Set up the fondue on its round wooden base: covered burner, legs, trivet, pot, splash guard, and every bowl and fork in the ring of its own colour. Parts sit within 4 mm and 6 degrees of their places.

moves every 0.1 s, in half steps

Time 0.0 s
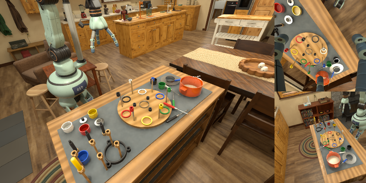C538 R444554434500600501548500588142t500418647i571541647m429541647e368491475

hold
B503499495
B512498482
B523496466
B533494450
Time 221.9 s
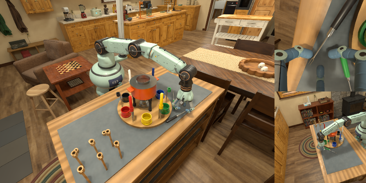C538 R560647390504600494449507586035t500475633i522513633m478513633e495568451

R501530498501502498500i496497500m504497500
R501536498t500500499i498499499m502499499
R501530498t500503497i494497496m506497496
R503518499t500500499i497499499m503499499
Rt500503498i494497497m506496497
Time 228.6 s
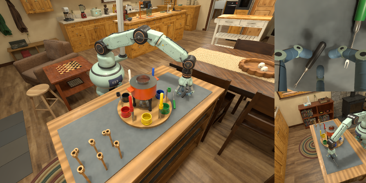C538 R573651432500600501423499563038t500473633i523514633m477514632e504552469

R500528500
R500518500
hold
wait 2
Rt500505500i496497500m504498500
hold
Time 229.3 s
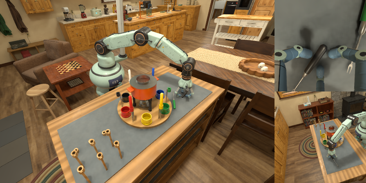C538 R573654432500600501423499563037t500474633i523513633m477513632e504555469

Rt500505500i496497500m504498500
Rt500503500i495498500m504497500
Rt500503500i495498500m504497500
Rt500503500i495498500m504497500
Rt500503500i495497500m504498500
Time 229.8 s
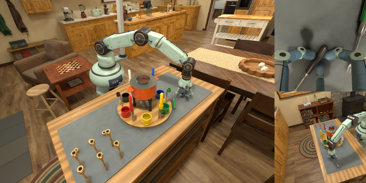C538 R573654432500600501423499563022t500480633i516510633m483509633e504555469

Rt500499500i496497500m504498500
Ri495497500m504497500
Ri495496500m504497500
Ri495496500m504497500
Ri500499499m505497500
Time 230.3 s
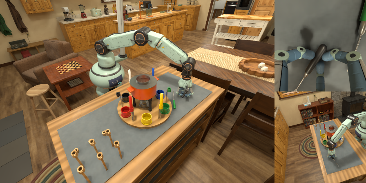C538 R573654432500600501423499563015t500478633i510506634m488507633e504555469

Rm505497500
Rm505497499
Rm505496499
Rt500504498i498498498m502497497
Rt500508496i493496495m506495494
